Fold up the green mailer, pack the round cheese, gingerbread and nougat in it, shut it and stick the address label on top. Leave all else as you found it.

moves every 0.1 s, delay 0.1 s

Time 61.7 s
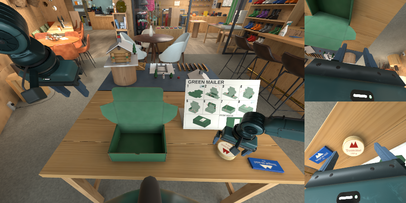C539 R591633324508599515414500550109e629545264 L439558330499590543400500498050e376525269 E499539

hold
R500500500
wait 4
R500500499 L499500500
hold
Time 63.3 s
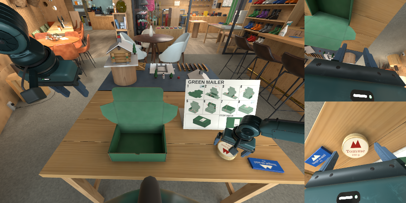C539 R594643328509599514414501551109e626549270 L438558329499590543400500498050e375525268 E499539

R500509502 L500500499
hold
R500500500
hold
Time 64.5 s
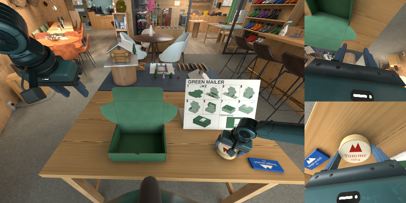C539 R592640327509598515413500550087e627546269 L438558329499590543400500498050e375525268 E499539

R451471501500484500500
R442476503500481500500
R440476504500482500500e480491533
R440476503500483500500
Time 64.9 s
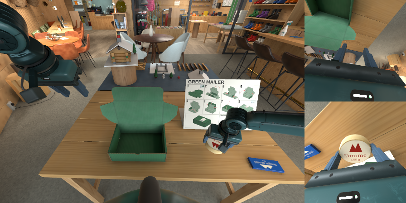C539 R568628328505598517404500527087e621544279 L438558329499590543400500498050e375525268 E499539

R440477502500483500500
R440480503500484500500
R439484504500486500500e461492537
R438490505500492500500e455495537
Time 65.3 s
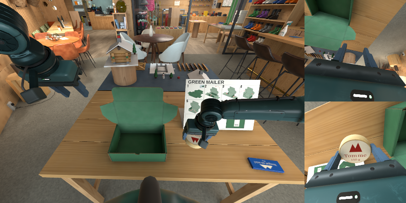C539 R541620330501598517400500503087e607541295 L438559329499590543400500498050e375525268 E499539

R437495506e451500534
R436499505e445504531
R437499506e442505526
R437500506e442506521
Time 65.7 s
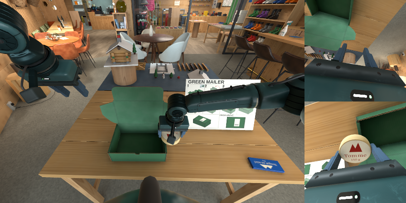C539 R513619332501599517400500501087e583542308 L438558329499590543400500498050e376525268 E499539

R436501506e440506515
R436500506
R437500506
R440504506
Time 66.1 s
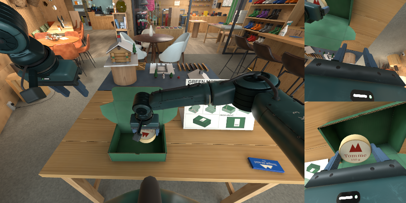C539 R485619334500599516400500501087e556545313 L438558329499590543400500498050e376525268 E499539

R447511506e447512494
R467527505e462517493
R488541504
R500546504501499501500
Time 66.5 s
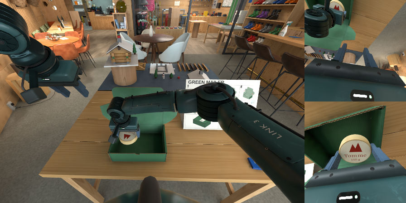C539 R470631336501599516400500501087e539553310 L438558329499590543400500498050e376525268 E499539

R503544504
R502535502501500500500
R501522501501500500514
R501510501
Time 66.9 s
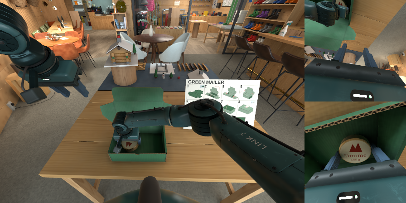C539 R470646337500598517400500501092e537563307 L438558329499590543400500498050e376525268 E499539

hold
hold
R500500500
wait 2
R500473494e506480507
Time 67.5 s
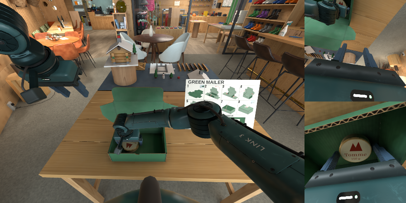C539 R470646337500598517400500501101e537563307 L438558329499590543400500498050e375525268 E499539

R501445489500500500460e512463512
R509437490500500499460
R519440491501500499460
R534448495503500500463
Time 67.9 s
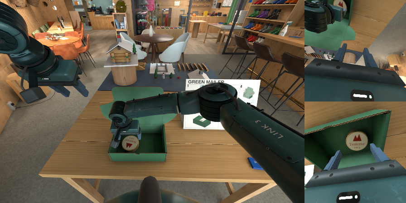C539 R474621333500598519400500500078e546547312 L438558329499590543400500498050e376525268 E499539

R548457498504500500500e552466503
R555460499504500499500
R556460499504500499500
R554460500504500500500
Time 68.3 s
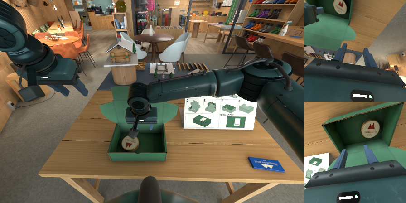C539 R496601332499597526400499500050e569532311 L438557329499590543400500498050e376524268 E499539

R555461500504500500500
R556461500504500499500e555477477
R555461500504500499500
R555460500505500500500
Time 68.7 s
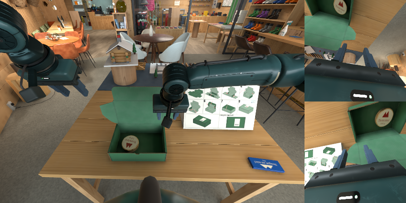C539 R519586333499595533400500499050e593525302 L438558329499590543400500498050e375525268 E499539

R555461499505500500500
R555461499504500499500
R554460500504499499500e541494457
R554460500504499500500
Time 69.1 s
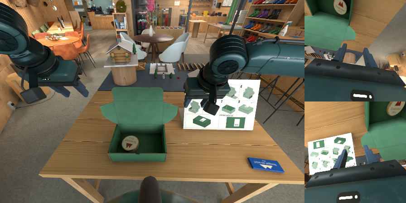C539 R543568333499592540400500498050e614522284 L438558329499590543400500498050e375525268 E499539

R551463500504500500500
R532478500503500500500
R511493500
hold
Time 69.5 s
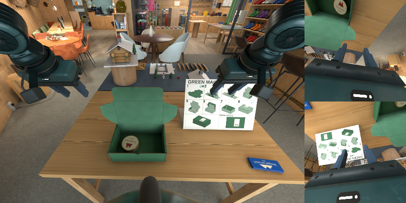C539 R558558333499590544400500498050e622523273 L438558329499590543400500498050e375525268 E499539

hold
E497500
E481501
E452501
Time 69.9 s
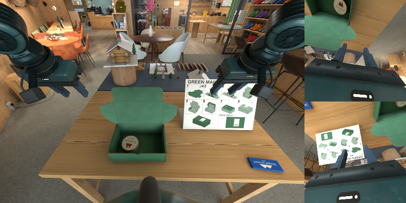C539 R556558334498590544400500496050e621523276 L436558328498590543400500496050e375525266 E498539

E419502
E395503
E388503
E403503
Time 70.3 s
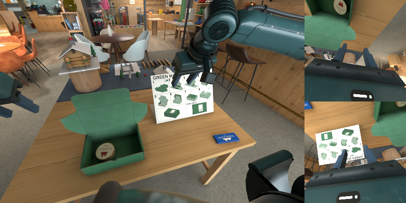C540 R511558347482590540409500458050e594523319 L403558296482590539409500458050e370524215 E475540

E433502
hold
hold
hold
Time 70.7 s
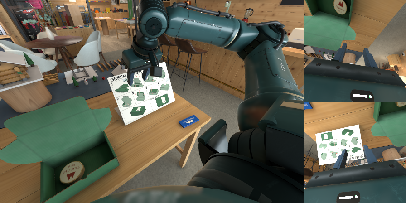C540 R484558347473590535421500439050e571523338 L390558273473590534421500438050e377524186 E462540

hold
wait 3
B499499500
B498498501
B497496503
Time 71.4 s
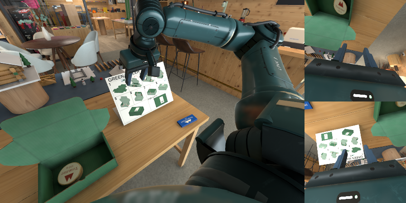C540 R483558347473590534421500438050e571523338 L390558272473590534421500438050e377524185 E462540

B496494504
B495493505
B494491506
B492489507
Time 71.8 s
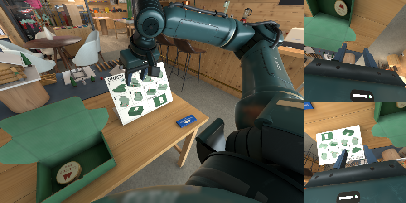C540 R483558347473590534421500438050e571523338 L390558272473590534421500438050e377524185 E462540

B491487508
B490485509
B489484511
B487482512
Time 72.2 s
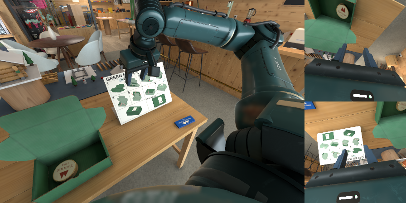C540 R483558347473590534421500438050e571523338 L390558272473590534421500438050e377524185 E462540

B486481513
B485479513
B484477514
B483476516
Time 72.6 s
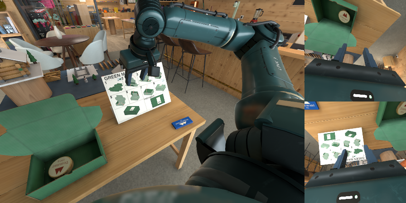C540 R483558347473590534421500438050e571523338 L390558272473590534421500438050e377524185 E462540

B482475517
B481473518
B480471518
B479470519
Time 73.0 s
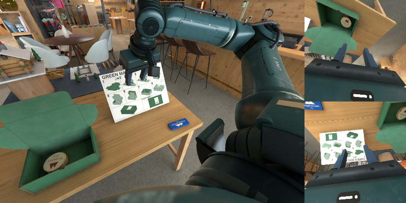C540 R483558347473590534421500438050e571523338 L390558272473590534421500438050e377524185 E462540

B478469520
B478468521
B477467521
B476466522
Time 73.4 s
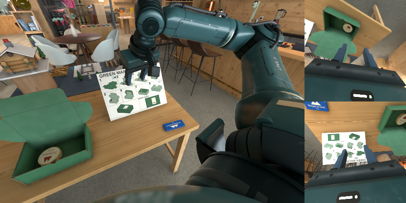C540 R483558347473590534421500438050e571523338 L390558272473590534421500438050e377524185 E462540

B475465523
B475464524
B475463524
B474463524
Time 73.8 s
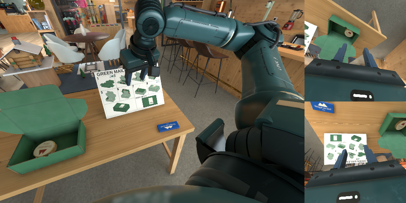C540 R483558347473590534421500438050e571523338 L390558272473590534421500438050e377524185 E462540

B473462524
B473461525
B473460526
B472460526
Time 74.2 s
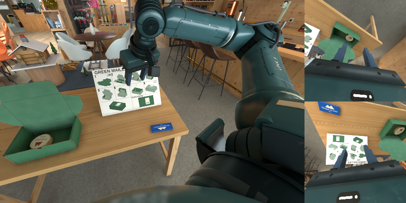C540 R483558347473590534421500438050e571523338 L390558272473590534421500438050e377524185 E462540

B472459526
B472459526
B472459526
B472459526
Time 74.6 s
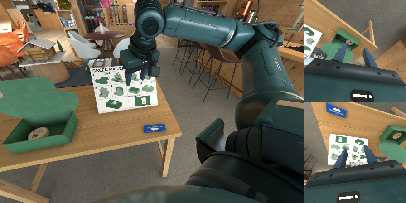C540 R483558347473590534421500438050e571523338 L390558272473590534421500438050e377524185 E462540

B471459527
B471459527
B472460526
B472459526
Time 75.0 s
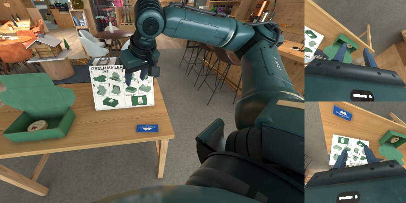C540 R483558347473590534421500438050e571523338 L390558272473590534421500438050e377524185 E462540

B472459526
B472460526
B472460526
B473461525
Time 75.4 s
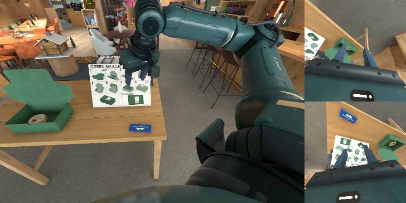C540 R483558347473590534421500438050e571523338 L390558272473590534421500438050e377524185 E462540

B474462525
B474462525
B474463524
B475464523
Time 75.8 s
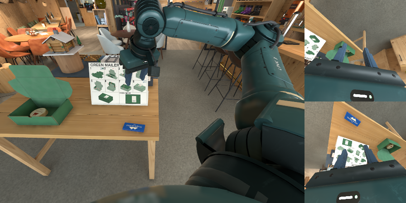C540 R483558347473590534421500438050e571523338 L390558272473590534421500438050e377524185 E462540

B475464523
B476465523
B477467522
B477468521
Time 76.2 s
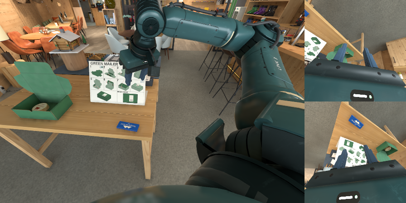C540 R483558347473590534421500438050e571523338 L390558272473590534421500438050e377524185 E462540

B478469520
B479470519
B480471518
B481472518
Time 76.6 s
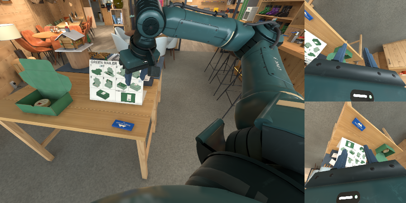C540 R483558347473590534421500438050e571523338 L390558272473590534421500438050e377524185 E462540

B482474517
B483476516
B484477515
B485479514
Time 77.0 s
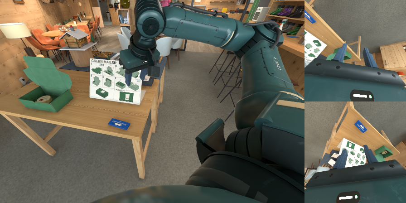C540 R483558347473590534421500438050e571523338 L390558272473590534421500438050e377524185 E462540

B486481512
B487482511
B488483511
B489485510
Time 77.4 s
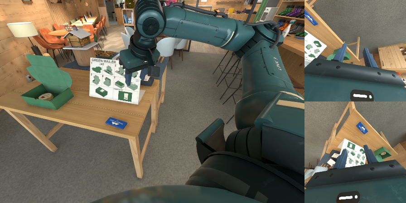C540 R483558347473590534421500438050e571523338 L390558272473590534421500438050e377524185 E462540

B490487509
B492489507
B493490506
B495492505
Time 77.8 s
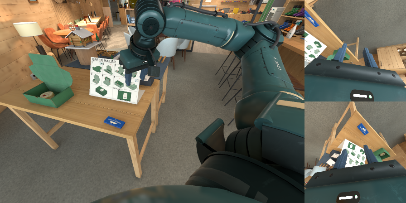C540 R483558347473590534421500438050e571523338 L390558272473590534421500438050e377524185 E462540

B496494504
B497496503
B498498502
hold
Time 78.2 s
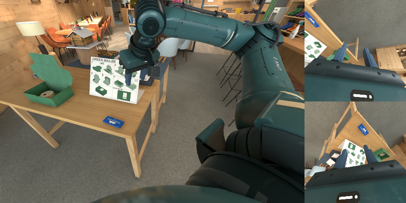C540 R483558347473590534421500438050e571523338 L390558272473590534421500438050e377524185 E462540

B500499501
B500497502
B499495503
B499493505
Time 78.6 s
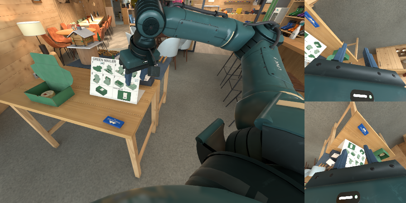C540 R483558347473590534421500438050e571523338 L390558272473590534421500438050e377524185 E462540

B499492506
B499490508
B499489509
B499487510
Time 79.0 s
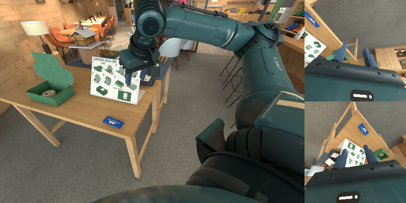C540 R483558347473590534421500438050e571523338 L390558272473590534421500438050e377524185 E462540

B499486510
B498484512
B498483514
B498481515
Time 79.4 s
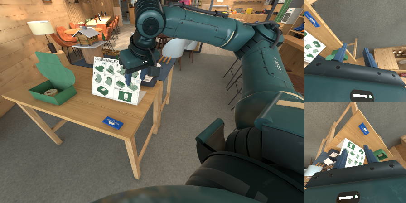C540 R483558347473590534421500438050e571523338 L390558272473590534421500438050e377524185 E462540

B498479515
B498478517
B498477518
B498475519
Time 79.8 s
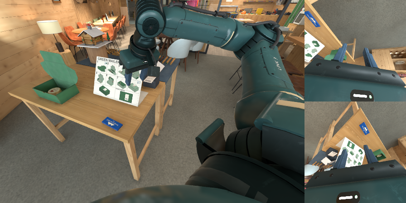C540 R483558347473590534421500438050e571523338 L390558272473590534421500438050e377524185 E462540

B498473520
B498473521
B498472522
B497470523
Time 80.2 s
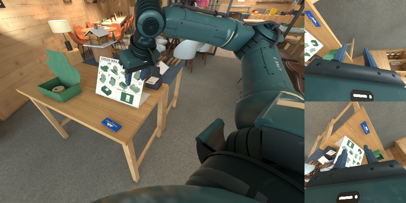C540 R483558347473590534421500438050e571523338 L390558272473590534421500438050e377524185 E462540

B497469524
B497467525
B497467525
B497466526
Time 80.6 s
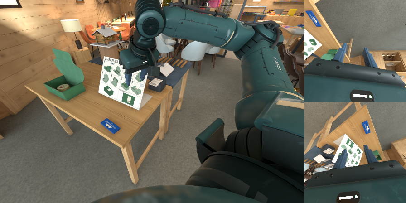C540 R483558347473590534421500438050e571523338 L390558272473590534421500438050e377524185 E462540

B498465527
B498464528
B497463528
B497463528
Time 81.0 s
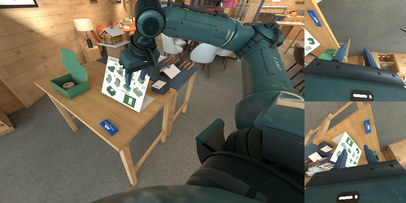C540 R483558347473590534421500438050e571523338 L390558272473590534421500438050e377524185 E462540

B497462529
B497462529
B497461530
B497460531
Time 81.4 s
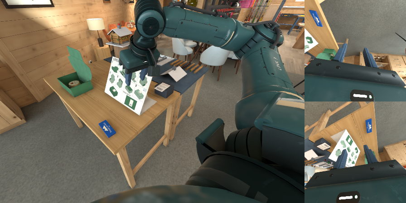C540 R483558347473590534421500438050e571523338 L390558272473590534421500438050e377524185 E462540

B497460531
B497460531
B497459531
B496459531
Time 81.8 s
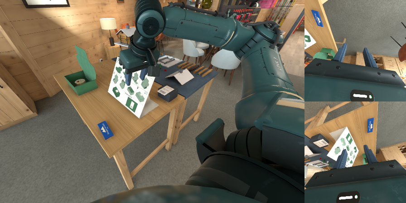C540 R483558347473590534421500438050e571523338 L390558272473590534421500438050e377524185 E462540

B496460531
B497460531
B497460531
B497459531
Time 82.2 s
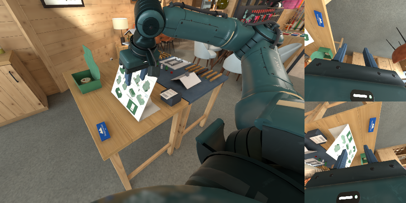C540 R483558347473590534421500438050e571523338 L390558272473590534421500438050e377524185 E462540

B497459531
B497460530
B497461530
B497461530
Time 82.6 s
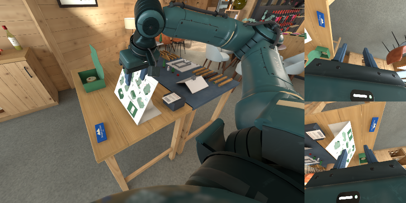C540 R483558347473590534421500438050e571523338 L390558272473590534421500438050e377524185 E462540

B497461530
B497462529
B497463529
B497464528
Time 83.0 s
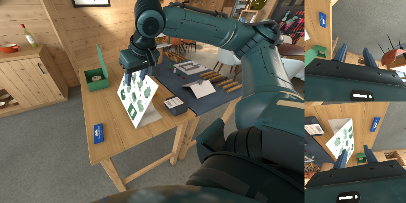C540 R483558347473590534421500438050e571523338 L390558272473590534421500438050e377524185 E462540

B497464527
B497465527
B497465527
B498466526
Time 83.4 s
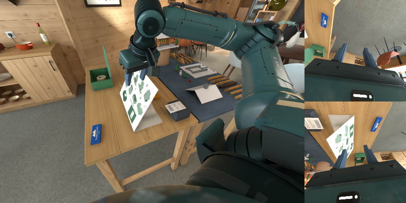C540 R483558347473590534421500438050e571523338 L390558272473590534421500438050e377524185 E462540

B498468524
B497469524
B497471523
B498471522
